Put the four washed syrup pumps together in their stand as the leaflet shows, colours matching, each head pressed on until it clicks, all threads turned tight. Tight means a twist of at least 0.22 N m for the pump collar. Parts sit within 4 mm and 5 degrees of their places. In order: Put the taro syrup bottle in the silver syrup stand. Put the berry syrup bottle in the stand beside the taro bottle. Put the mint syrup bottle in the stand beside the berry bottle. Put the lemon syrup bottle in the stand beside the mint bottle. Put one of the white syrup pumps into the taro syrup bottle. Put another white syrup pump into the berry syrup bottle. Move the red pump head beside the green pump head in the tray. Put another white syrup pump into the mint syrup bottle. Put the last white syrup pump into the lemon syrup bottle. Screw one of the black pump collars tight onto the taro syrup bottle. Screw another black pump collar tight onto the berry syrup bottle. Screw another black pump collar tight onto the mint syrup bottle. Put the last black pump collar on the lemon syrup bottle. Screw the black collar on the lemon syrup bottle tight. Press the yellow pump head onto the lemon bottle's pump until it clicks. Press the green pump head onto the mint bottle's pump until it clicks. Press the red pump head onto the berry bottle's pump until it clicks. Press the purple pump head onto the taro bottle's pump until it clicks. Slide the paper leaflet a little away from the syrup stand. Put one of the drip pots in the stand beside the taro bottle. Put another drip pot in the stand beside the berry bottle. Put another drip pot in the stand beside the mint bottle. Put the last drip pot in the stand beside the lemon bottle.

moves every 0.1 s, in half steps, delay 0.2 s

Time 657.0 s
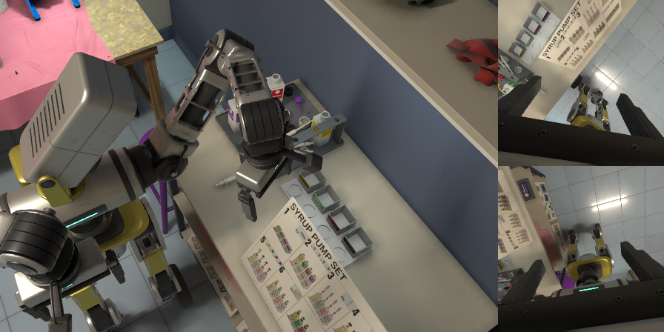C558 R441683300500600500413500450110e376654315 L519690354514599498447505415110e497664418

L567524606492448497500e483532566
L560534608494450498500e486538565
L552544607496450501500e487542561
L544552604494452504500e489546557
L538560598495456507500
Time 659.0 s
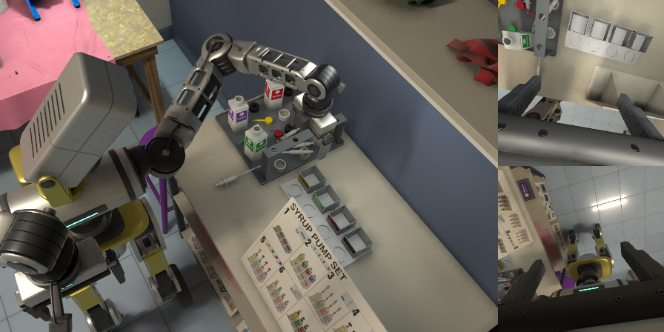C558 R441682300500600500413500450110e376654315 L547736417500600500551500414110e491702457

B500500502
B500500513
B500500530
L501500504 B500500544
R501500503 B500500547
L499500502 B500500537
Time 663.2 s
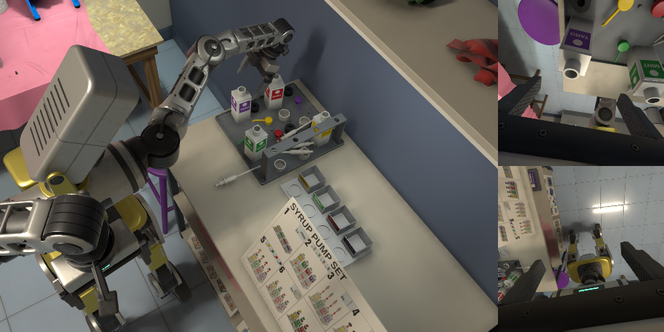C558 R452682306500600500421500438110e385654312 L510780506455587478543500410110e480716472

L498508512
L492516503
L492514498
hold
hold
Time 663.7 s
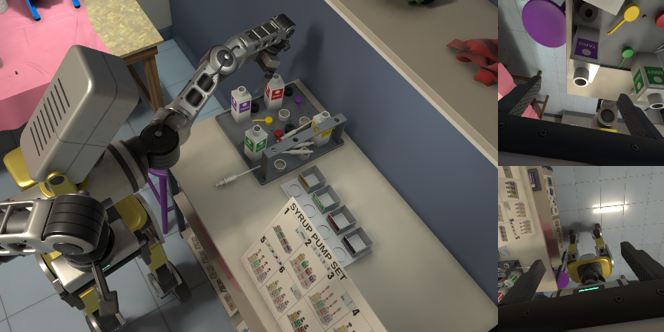C558 R452682306500600500421500438110e385654312 L510781510455587479543500410110e488722469

hold
L496516495500498500460
L488530492500498500460
L480540490500500500460
L478540491500500500472
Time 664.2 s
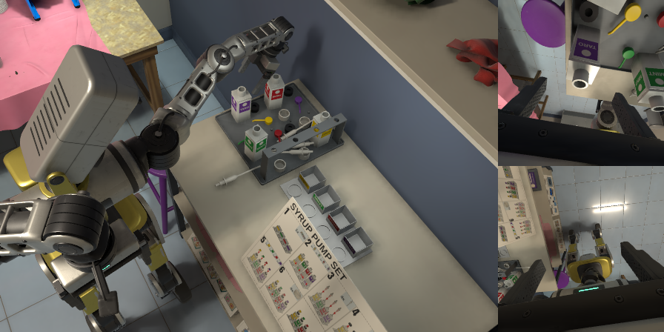C558 R452683306500600500421500438110e385654312 L510784509455587478543500410080e486722470

L481534493
L488524494
L493512496
L498504499
hold
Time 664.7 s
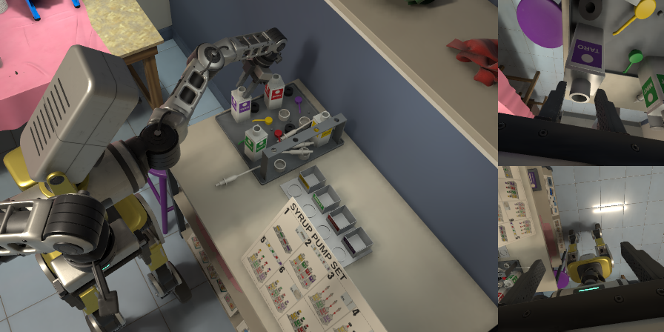C558 R452683306500600500421500438110e385654312 L505792507455587478543500410042e479724472

hold
L500500500500500500460
L500500500500500500460
L500500500500500500460
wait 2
L500500500500500500490
L500500500500500500490
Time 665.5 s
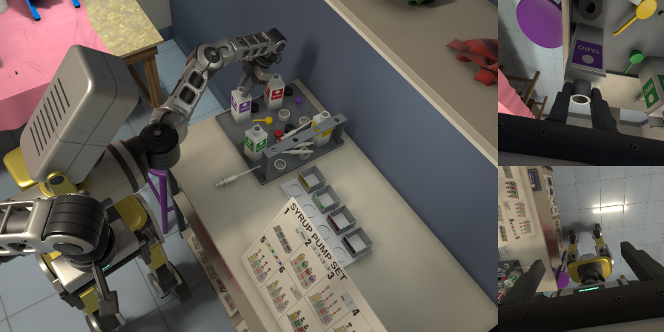C558 R452683306500600500421500438110e385654312 L505792507455587478543500410027e479724473

L500500500500500500490
L500490500
L500474500
L501458498
L506450492500496500500
L520444479502490501500e502460496
L536438460504482500500
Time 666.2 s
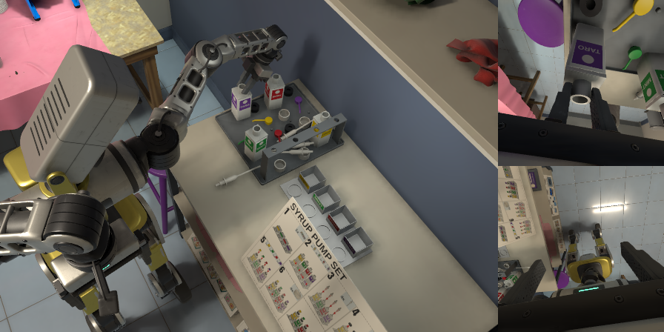C558 R452682306500600500421500438110e385654312 L505787507455587479543500410027e478721473

L552434443504476500500
L564432429505470498500e511452488
L571434420505466498500e518448482
L572440413505464498500e517458484
L572444409503462499500e515470485
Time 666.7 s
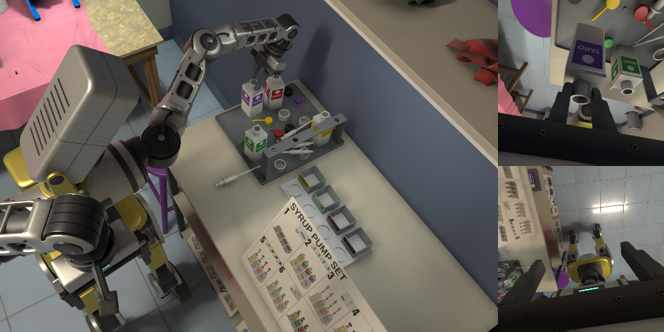C558 R452683306500600500421500438110e385654312 L516771495460588475559503419027e478709471

L569448405501462498500e516472486
L568454403500462500500e519478485
L568460398500462500500
L570470394498462499500
L570482394496462498500
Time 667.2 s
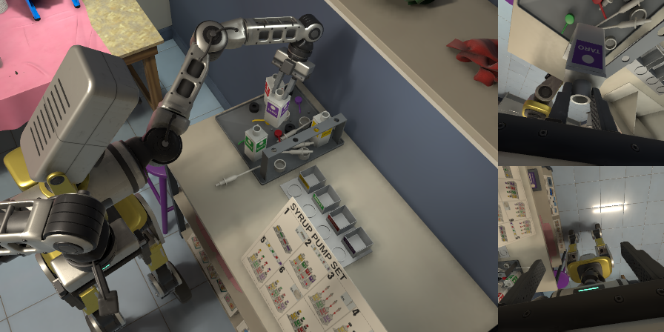C558 R452682306500600500421500438110e385654312 L535756471470589466582506443027e483700467

L573498394496462498500
L573510394496462498500
L571520393497462496500
L572526395497462496500
L571530397497462496500
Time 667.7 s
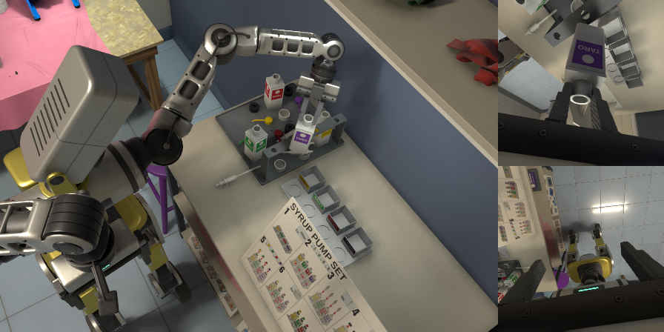C558 R452683306500600500421500438110e385654312 L553753443484589457596505474027e490699463

L571532397497462496500
L571534397498464495500
L573534398498464495500
L572534400497462496500
L572536400497462496500
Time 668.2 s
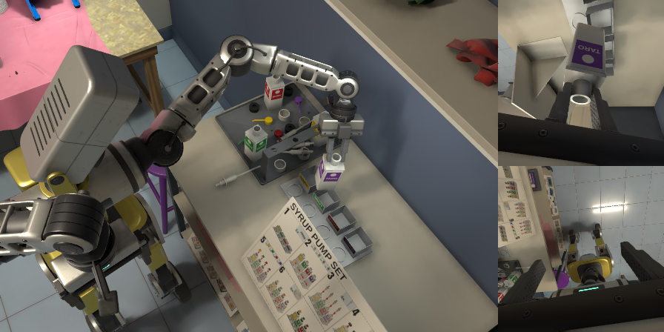C558 R452682306500600500421500438110e385654312 L572760415501588453600503508027e501704457

L569536405498466495500
L562534415498468495500
L552530430497472496500
L541526447497480496500
L526524466499488497500
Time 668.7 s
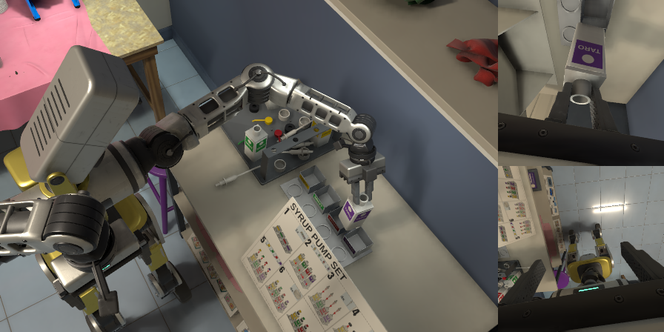C558 R452683306500600500421500438110e385654312 L589770389518587455592501538027e515718447

L512526486501494498500
L505522496
hold
hold
hold
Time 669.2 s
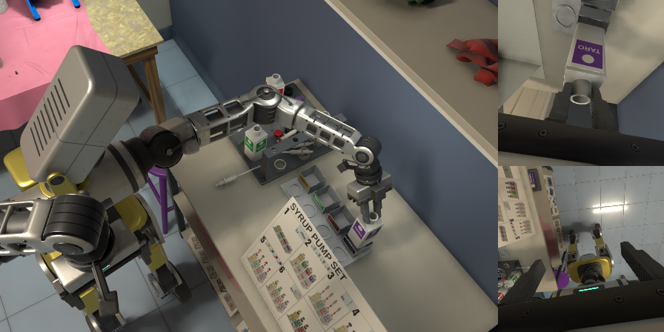C558 R452682306500600500421500438110e385654312 L595776381524587456588501548027e519729440

L501516503
L502532505501498498500
L501546503
L499548502
L500544500
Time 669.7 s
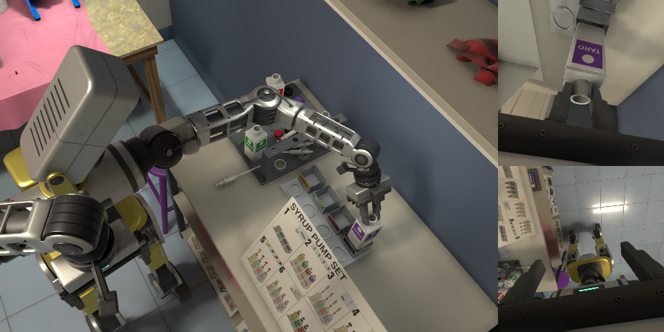C558 R452683306500600500421500438110e385654312 L595780382524587456588500548027e519729440

L500536500
L500528500
L500522500
L500512500
hold
